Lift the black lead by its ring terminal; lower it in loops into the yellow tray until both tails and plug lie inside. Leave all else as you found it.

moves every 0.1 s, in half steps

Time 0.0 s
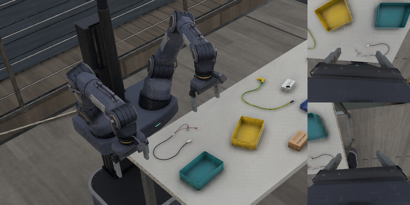C538 R455802539500600500422500437110e411746604 L525792608500600500422500437110e508741684

R500498503 L500498503500500500460
L495506506500504500460
L490520513500512500460
L482536521500522500500
L475550529500530500500
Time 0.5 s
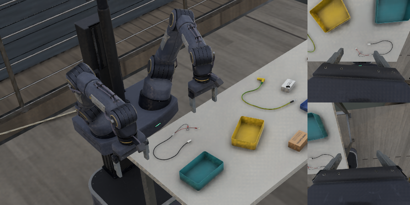C538 R455802539500600500422500437110e411746604 L523796610500600500417500444094e508740687

R499498502 L470558533500536500460
L469560534500536500460
L469560534499536502460
L472560534499538502471
L472560534500538500500
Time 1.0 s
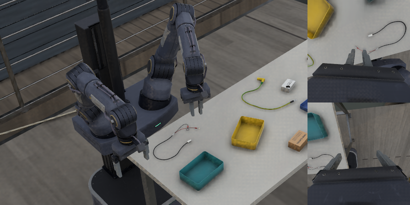C538 R455802539500600500422500437110e411746604 L515814619500600500403500478022e509738695

L470558533500536500500
L469560534500536500500
L469560534500536500500
L474550528500532500500
L480540523500524500500
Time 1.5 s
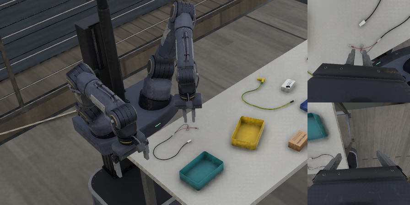C538 R455802539500600500422500437110e411746604 L508828626500600500400500506022e510738698

L488524516499514502500
L494510508499506502500
hold
hold
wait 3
L500496503
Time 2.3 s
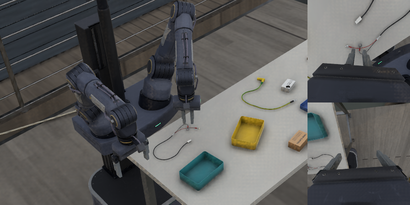C538 R455802539500600500422500437110e411746604 L507831628499600500401499513022e510738699

hold
hold
L499500502
hold
L498504503498500499491
L496518505
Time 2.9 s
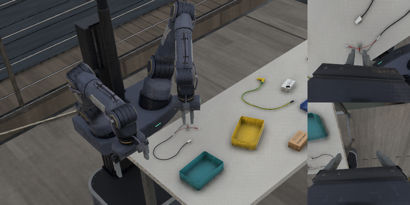C538 R455802539500600500422500437110e411746604 L506832628500600499401500513022e510738699

L494532505
L495532504
L499524502
L500514503
L500508503
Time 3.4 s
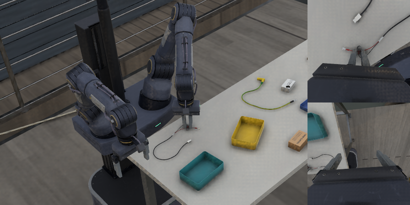C538 R455802539500600500422500437110e411746604 L506839629500600499401500513013e511739696

hold
L499500502500500500493
L499500502500500500493
L499500502500500500493
hold
hold
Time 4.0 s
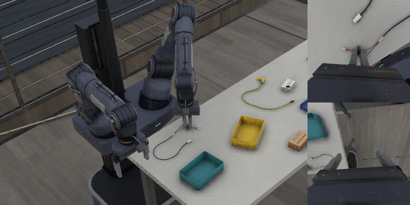C538 R455802539500600500422500437110e411746604 L506839629500600499401500513010e511739696

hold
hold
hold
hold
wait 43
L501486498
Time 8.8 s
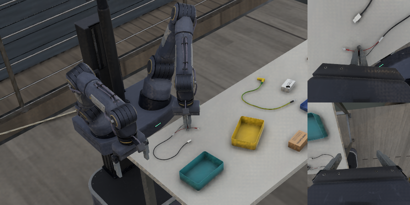C538 R455802539500600500422500437110e411746604 L506839629500600499401500513004e511739696

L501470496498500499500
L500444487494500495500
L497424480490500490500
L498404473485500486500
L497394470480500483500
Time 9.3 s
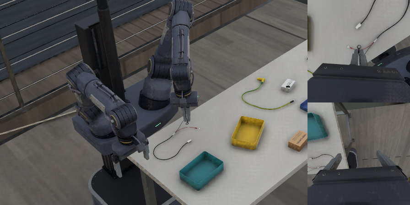C538 R455802539500600500422500437110e411746604 L506823624506600492401507512005e508736702

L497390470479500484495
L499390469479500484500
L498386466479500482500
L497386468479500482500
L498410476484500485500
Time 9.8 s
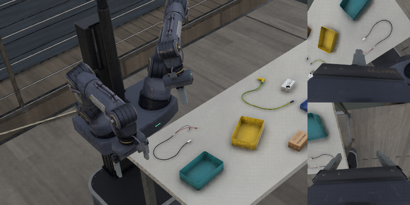C538 R455802539500600500422500437110e411746604 L505796616520595476403523510000e503734709

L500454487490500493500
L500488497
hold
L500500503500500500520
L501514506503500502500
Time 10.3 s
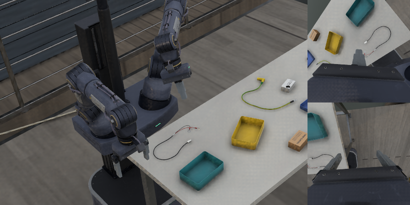C538 R455802539500600500422500437110e411746604 L505788614524592470404528509000e503734709

L502536511508502506500
L501564518513504510500
L502590524518504513500
L504602528521504516500
L505604529522506517500
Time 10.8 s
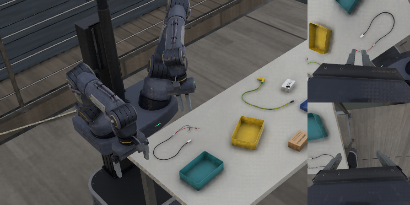C538 R455802539500600500422500437110e411746604 L506806618514597482402517514020e505735706

L503602530521506516500
L503602530521506516500
L504588525519504514500
L503564520514504511500
L502538511508502506500
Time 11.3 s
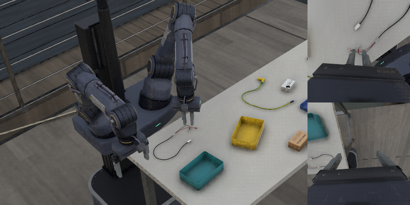C538 R455802539500600500422500437110e411746604 L507831625501600500402501521020e510738696

L500514507
hold
hold
L503518500
L504534498500502500500
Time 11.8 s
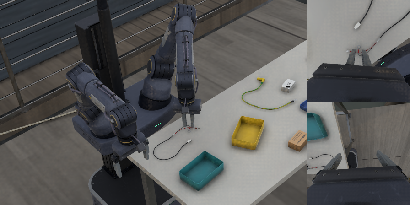C538 R455802539500600500422500437110e411746604 L507834625500600500402500521020e511739695

L503538500
L500526500
L499514502
L500506503
L501504508
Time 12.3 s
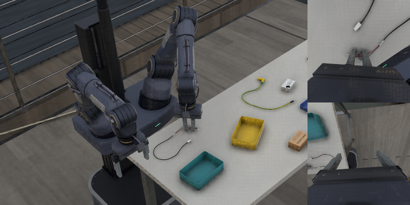C538 R455802539500600500422500437110e411746604 L508839624500600500402500521020e512740692

L502504511
L502504517
L502504517
L502504514500500500500
hold
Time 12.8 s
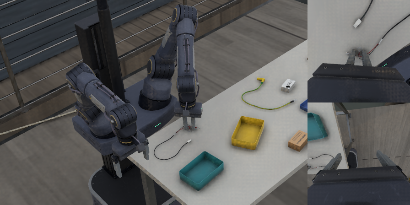C538 R455802539500600500422500437110e411746604 L508839626500600499402500521020e512740694

hold
L501502508503500500496
hold
L501500508500500500500
L500500510
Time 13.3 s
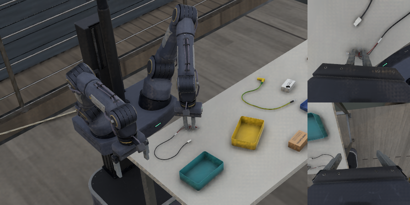C538 R455802539500600500422500437110e411746604 L508839627500600500402500521016e512740694

hold
L499500504500500500484
hold
hold
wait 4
L498488499
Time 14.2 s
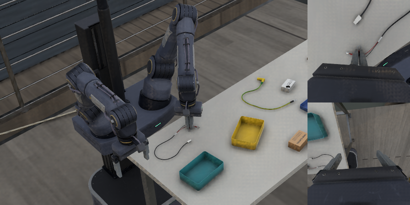C538 R455802539500600500422500437110e411746604 L508839628500600500402500521003e512739695

L499470494498502499500
L498444486494502495500
L496424482489502492500
L495406476485504486500
L495394471482506484500
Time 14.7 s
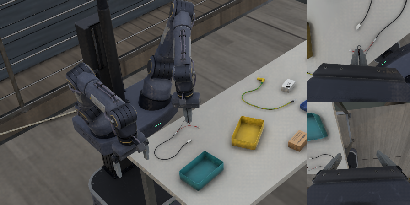C538 R455802539500600500422500437110e411746604 L507823624506600493403507523003e509737701

L494388468480508483500
L494386468480506483500
L496388469482506481500
L496390469482506481500
L494388468482506481500
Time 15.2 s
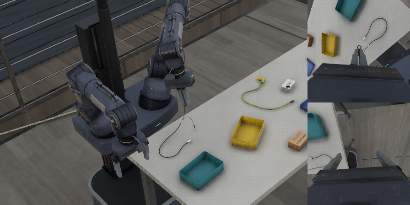C538 R455802539500600500422500437110e411746604 L506794615520595475407527526003e504734707

L493386470480506483500
L495388471482506481500
L496388469482506481500
L494388468480506480500
L494386468480506480500
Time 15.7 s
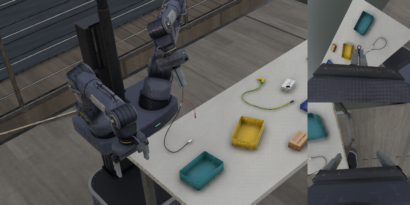C538 R455802539500600500422500437110e411746604 L505765606533585459415546525003e501734705

L495388474483506480500
L497388478483504480500
L496392485483504480500
L500386490481504478500
L512390497481504478500
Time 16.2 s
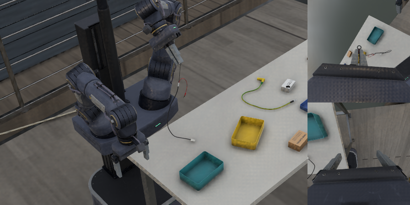C538 R455802539500600500422500437110e411746604 L504735601545570445426564520003e495733699

L528392503481504478500
L545404507483504480500
L561416506482504481500
L580438508483502482500
L596456510482500484500
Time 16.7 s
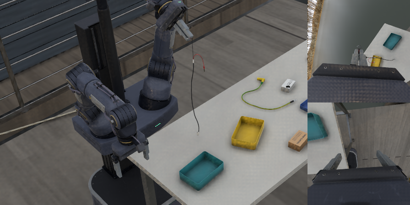C538 R455802539500600500422500437110e411746604 L517712601554552434438578511003e495733698

L600478510485500486500
L600492510486500489500
L596498510489500492500
L597498511490500493500
L597498508494500495500
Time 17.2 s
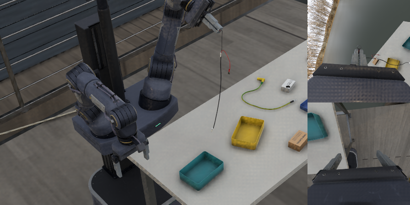C538 R455802539500600500422500437110e411746604 L543709603558539429446584502003e503734707

L596498510495500496500
L582498507497500498500
L571498509
L551498506
L536500505
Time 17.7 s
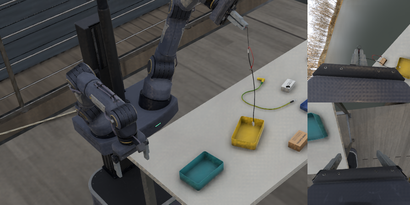C538 R455802539500600500422500437110e411746604 L563709604559537428447585500003e508736705

L518500503
L505498504
hold
hold
hold
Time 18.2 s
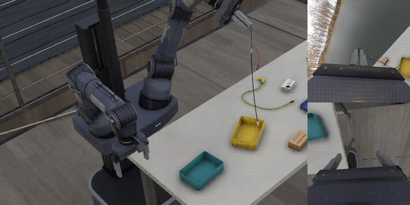C538 R455802539500600500422500437110e411746604 L566709605559536428447585500003e509736705

hold
hold
hold
hold
hold
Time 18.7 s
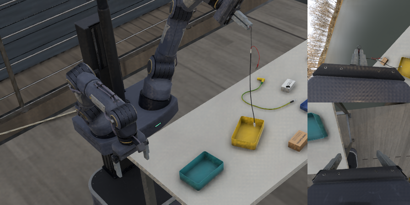C538 R455802539500600500422500437110e411746604 L566710604559536428447585500003e509736705

hold
hold
hold
hold
hold
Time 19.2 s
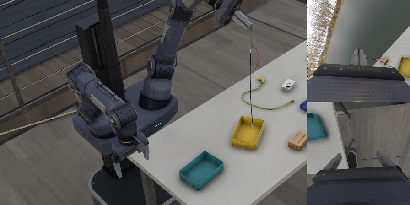C538 R455802539500600500422500437110e411746604 L566710604559536428447585500003e509736705

hold
hold
hold
hold
hold
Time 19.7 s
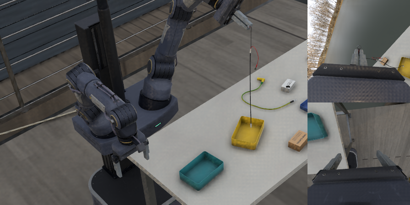C538 R455802539500600500422500437110e411746604 L566710604559536428447585500003e509736705

hold
hold
L478504489
L458510476
L439518464
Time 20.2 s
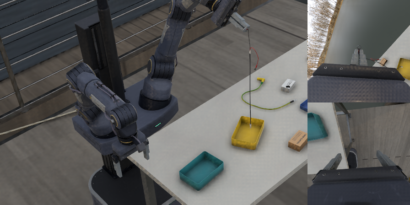C538 R455802539500600500422500437110e411746604 L562711602559536428447585500003e508736704

L433520462502500501500
L437522465503500502500
L447524470505500504500
L468524486506500505500
L492522501506500505500
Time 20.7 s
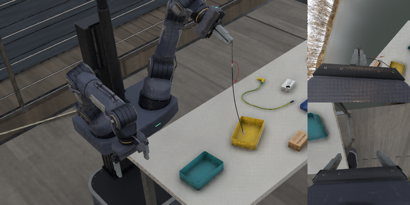C538 R455802539500600500422500437110e411746604 L548717593558540429445584503003e504735700

L516522512506502505500
L537522518505502504500
L554524518505500506500
L561526516505500506500
L563530510508500506500
